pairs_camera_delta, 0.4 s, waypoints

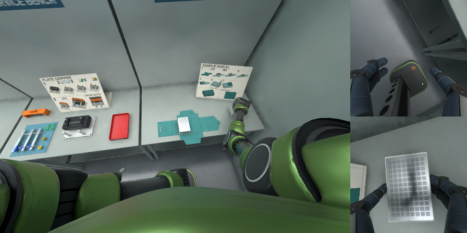R 557 -60 1017, 42 39 82, 1 90 -44, 79, tips 0 -49 143, 12 47 145, -12 48 145. L -345 378 710, -23 38 90, 47 -77 44, 88, tips 0 53 145, 12 -52 147, -12 -52 146. Base. Camera 892, 0 -50 -87

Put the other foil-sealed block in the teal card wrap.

R: position x=+0 y=-1 z=-2 rotation rx=+0.1 ry=+0.0 rz=+0.0 grip=-17 thumb thumb_x=+0 thumb_y=+38 thumb_z=-5 index index_x=+0 index_y=-29 index_z=-2 middle middle_x=+0 middle_y=-31 middle_z=-2 | L: position x=+0 y=+0 z=+0 rotation rx=+0.0 ry=+0.0 rz=+0.0 thumb thumb_x=+0 thumb_y=+0 thumb_z=+0 index index_x=+0 index_y=+0 index_z=+0 middle middle_x=+0 middle_y=+0 middle_z=+0 | base forward=+0 left=+0 turn_left=+0.0
